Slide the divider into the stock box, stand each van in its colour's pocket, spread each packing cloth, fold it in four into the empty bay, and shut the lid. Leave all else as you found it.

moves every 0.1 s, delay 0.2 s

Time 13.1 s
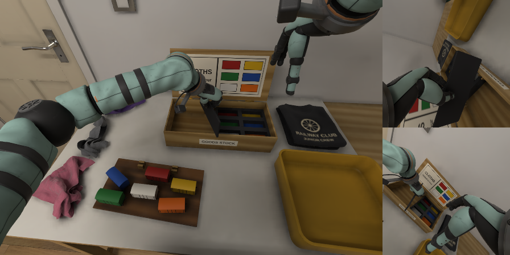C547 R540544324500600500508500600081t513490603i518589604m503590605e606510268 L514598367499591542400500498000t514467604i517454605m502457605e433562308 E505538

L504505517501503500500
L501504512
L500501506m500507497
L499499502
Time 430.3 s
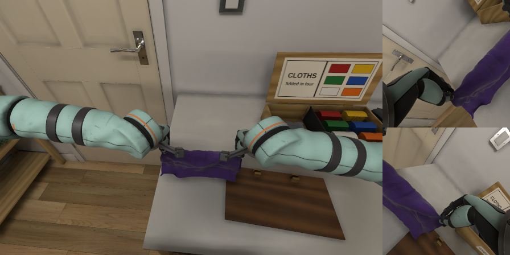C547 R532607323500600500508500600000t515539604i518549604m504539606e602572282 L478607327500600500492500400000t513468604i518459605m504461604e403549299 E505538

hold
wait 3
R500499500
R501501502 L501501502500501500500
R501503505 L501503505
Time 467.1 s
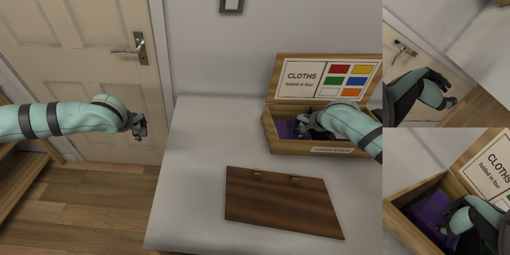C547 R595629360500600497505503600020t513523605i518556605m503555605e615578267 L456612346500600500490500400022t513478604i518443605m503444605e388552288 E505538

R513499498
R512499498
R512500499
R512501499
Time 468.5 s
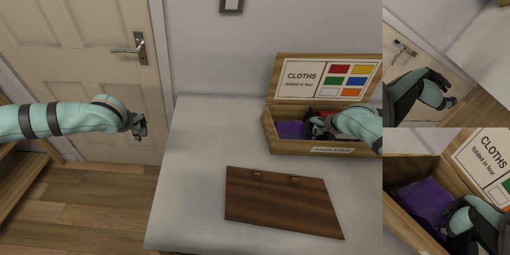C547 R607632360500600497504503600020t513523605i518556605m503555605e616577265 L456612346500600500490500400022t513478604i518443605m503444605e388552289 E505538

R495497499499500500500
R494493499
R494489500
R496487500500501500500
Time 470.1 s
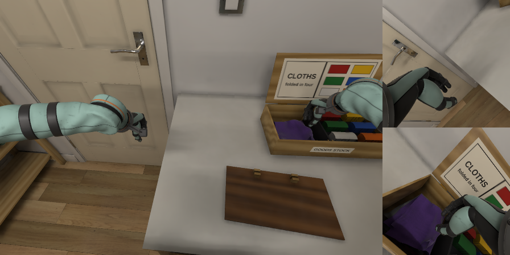C547 R602613365500600498505502600020t513523605i518556605m503555605e616569269 L456612346500600500490500400022t513478604i518443605m503444605e388552289 E505538

R497486505501500500500
R497487504
R498488503501500500500
R498491502
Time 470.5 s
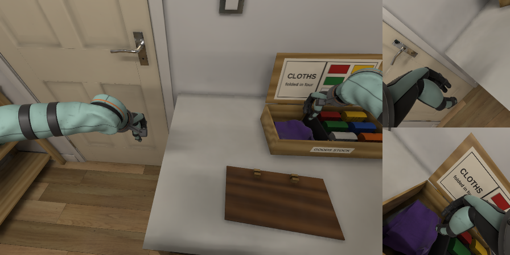C547 R601608367500600499505501600020t513523605i518556605m503555605e615567272 L456612346500600500490500400022t513478604i518443605m503444605e388552289 E505538

R499495500
R500497499
hold
hold
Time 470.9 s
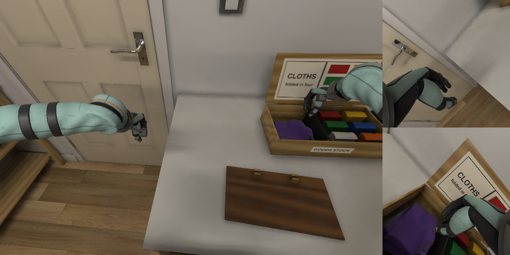C547 R600606368500600499505501600020t513523605i518556605m503555605e614567272 L456612346500600500490500400022t513478604i518443605m503444605e388552289 E505538

R499502497500500498500t500498499i500503500m500503500
R499506495t500497499
R499508495500500498500t500497500
R499508495500500497500
R499509494501500497500
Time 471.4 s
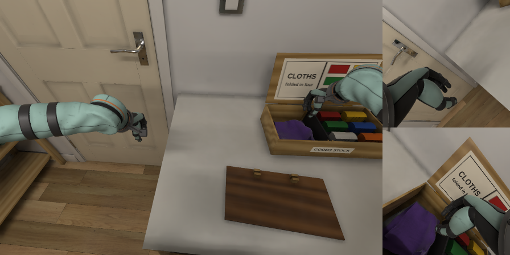C547 R600608367501600499505501600023t513522604i518557605m503557605e615567272 L456612346500600500490500400022t513478604i518443605m503444605e388552288 E505538

R499509494501500497500
R499509494500499497500
R499509495500499497500
R500510495500500497500
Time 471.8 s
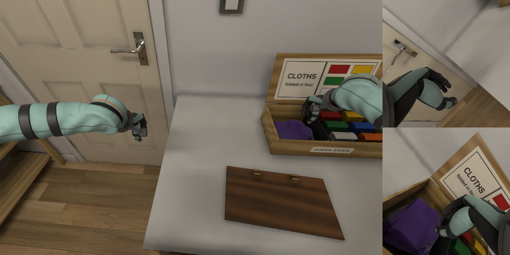C547 R600612365506600500505500600026t513520605i518558605m503558605e615569270 L456612346500600500490500400022t513478604i518443605m503444605e388552289 E505538

R500510496
R500509497500500499500
R500509497
R501510497
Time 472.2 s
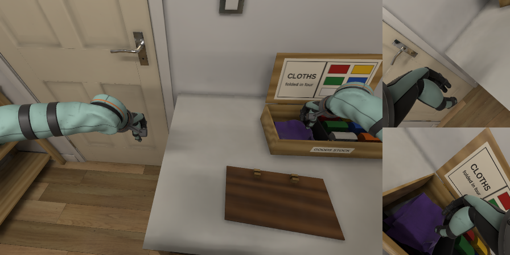C547 R600618364510600500505500600026t513520605i518558605m503558605e616571269 L456612346500600500490500400022t513478604i518443605m503444605e388552289 E505538

R502510498
R502509499
R503509499
R506507499
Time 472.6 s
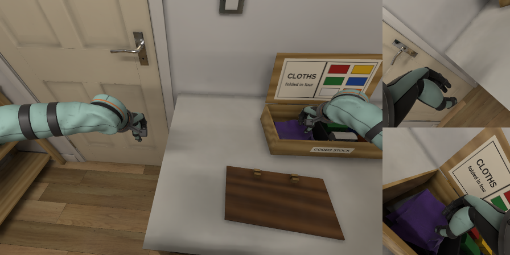C547 R601623363510599500505500600026t513520605i518558605m503558605e615573268 L456612346500600500490500400022t513478604i518443605m503444605e388552289 E505538

R509505498
R510503498
R509503498
R508505499
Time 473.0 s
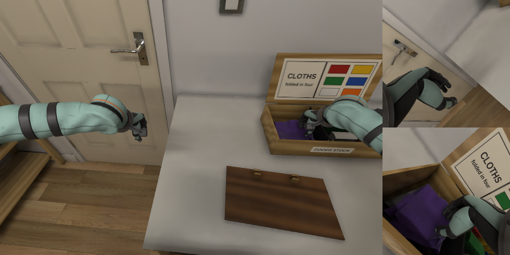C547 R604627363510599500505500600026t513520605i518558605m503558605e615575268 L456612346500600500490500400022t513478604i518443605m503444605e388552289 E505538

R507507499
R506508498
R505508498
R503508499
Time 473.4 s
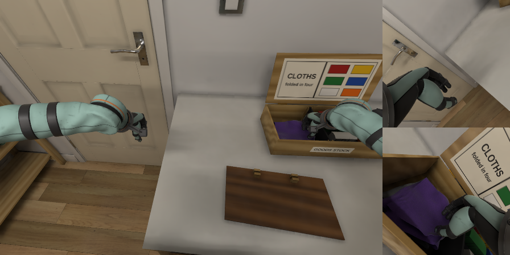C547 R608630363510599500505500600026t513520605i518558605m503558605e615576267 L456612346500600500490500400022t513478604i518443605m503444605e388552289 E505538

R501507499
R499504499
R499502499
hold
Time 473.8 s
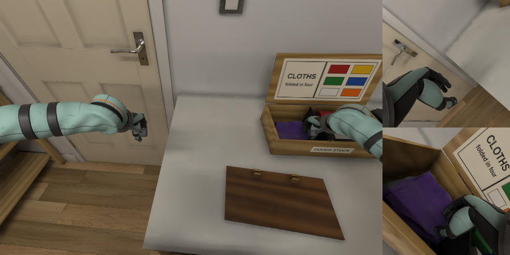C547 R609634363510599500505500600026t513520605i518558605m503558605e614578267 L456612346500600500490500400022t513478604i518443605m503444605e388552289 E505538

hold
R500498499
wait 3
R500499499
R500500499
hold
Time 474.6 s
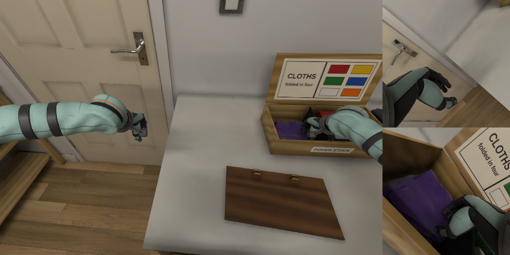C547 R609635363510599500505500600026t513520605i518558605m503558605e614578267 L456612346500600500490500400022t513478604i518443605m503444605e388552289 E505538

R500500498
R500501498
hold
R499499499
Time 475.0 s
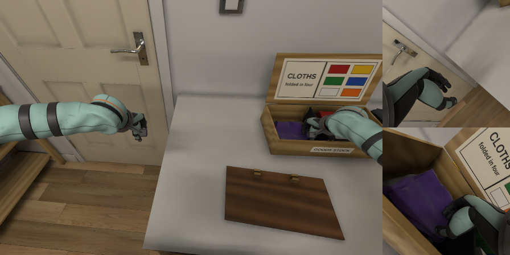C547 R610636363510599500505500600026t513520605i518558605m503558605e614579267 L456612346500600500490500400022t513478604i518443605m503444605e388552289 E505538

R499500499
R500501499
R500501499
R500501499
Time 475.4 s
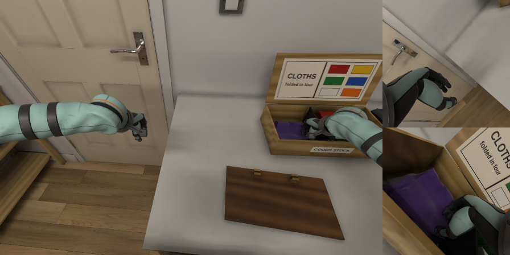C547 R609636363510599500505500600026t513520605i518558605m503558605e614579267 L456612346500600500490500400022t513478604i518443605m503444605e388552289 E505538

R500502499
R500502499
hold
hold
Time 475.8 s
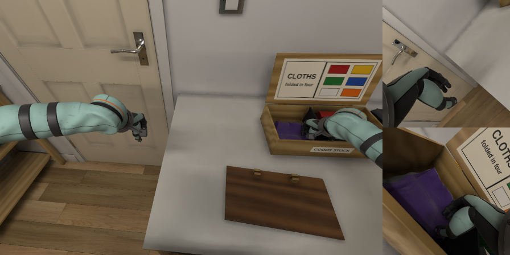C547 R610637363510599500505499600026t513520605i518558605m503558605e614580268 L456612346500600500490500400022t513478604i518443605m503444605e388552289 E505538

R500502499t500501500i500501501
hold
hold
hold
Rt500500499
hold
hold
Rt501500500
Ri500502500
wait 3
Rt501500501
hold
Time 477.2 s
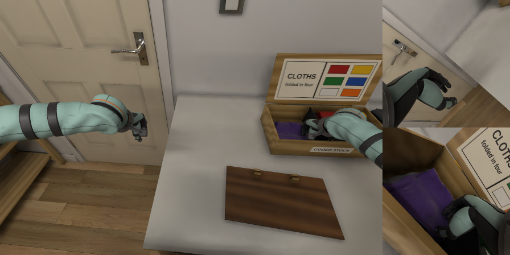C547 R610637363510599500505499600026t513520604i518558605m503558605e614580268 L456612346500600500490500400022t513478604i518443605m503444605e388552289 E505538

hold
hold
Ri501502500
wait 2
R500498499t501500500i500502501
hold
R500495499
R499491498
R499487498i499500500
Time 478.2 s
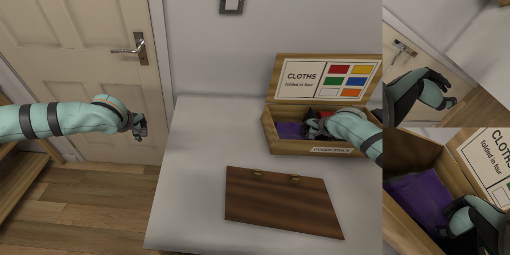C547 R610637363510599500505500600026t513520605i518560606m503558605e614579268 L456612346500600500490500400022t513478604i518443605m503444605e388552289 E505538

R499484499t499500500i500499500
R499483499
R499483499
R499483499499501500500i500499500
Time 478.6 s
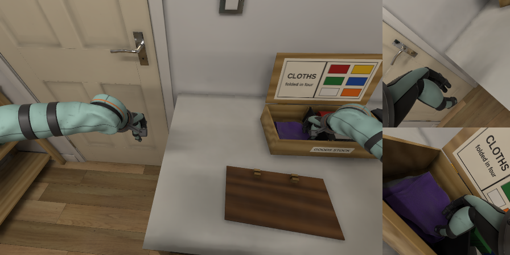C547 R609631363510599500505500600026t513520605i518560606m503558605e615577267 L456612346500600500490500400022t513478604i518443605m503444605e388552289 E505538

R498483499
R498483500
R497483501500500501500
R495484501
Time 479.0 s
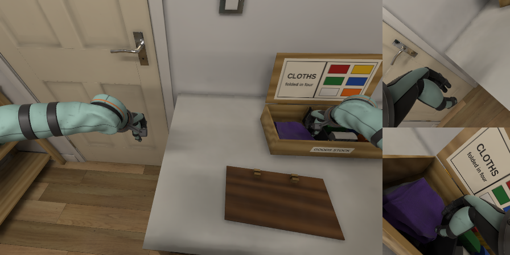C547 R609625363510599499506500600026t513520605i518559606m503558605e616574267 L456612346500600500490500400022t513478604i518443605m503444605e388552289 E505538

R494485502500500502500
R494485503
R493485503500500502500
R492486503500500503500
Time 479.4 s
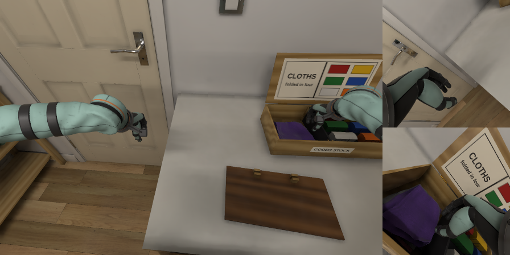C547 R607619364508600499506501600026t513520605i518559606m503558605e616572268 L456612346500600500490500400022t513478604i518443605m503444605e388552289 E505538

R493486504501500503500
R493486503501500503500
R493486503500500502500
R493486503500500502500
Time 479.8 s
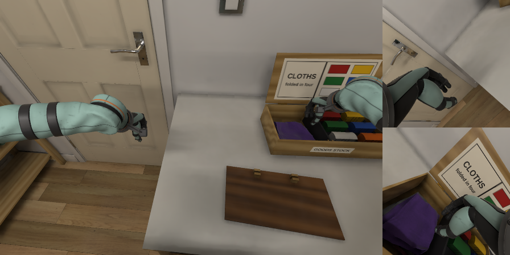C547 R604613366504600500506500600026t513520605i518559606m503558605e615569270 L456612346500600500490500400022t513478604i518443605m503444605e388552289 E505538

R494488502500500502500
R496492501
R498495500500500501500
R499497499
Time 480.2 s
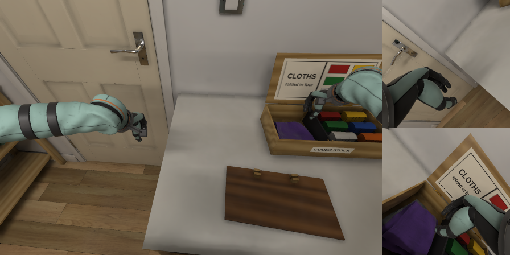C547 R601608368501600499506501600026t513520605i518559606m503558605e614568272 L456612346500600500490500400022t513478604i518443605m503444605e388552289 E505538

R499498499
hold
R500498499
R500497499t500498500i500502500m500502501
R499494500502500500500t500496500i500504500m500504501
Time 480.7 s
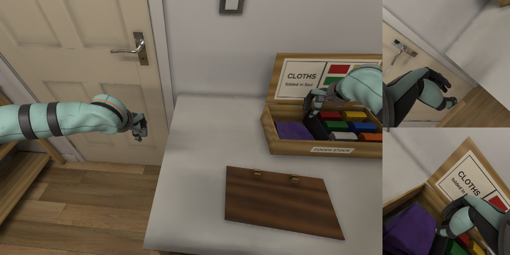C547 R601607368500600499506501600026t513520605i518559606m503558605e614567272 L456612346500600500490500400022t513478604i518443605m503444605e388552289 E505538

R499489502504500500500
R499482504506500500500
R498476506508500500500
R498474507509500499500
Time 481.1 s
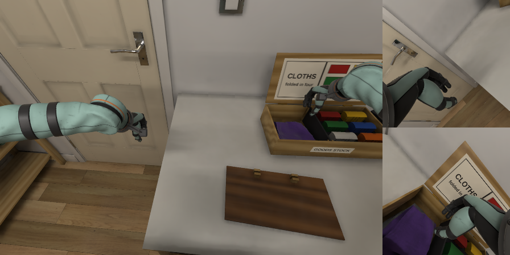C547 R600603370500600505505495600033t512517605i518562606m503562606e615566272 L456612346500600500490500400022t513478604i518443605m503444605e388552288 E505538

R498473508509499499500
R498472508509499500500
R498472508509500500500
R498473509510500499500
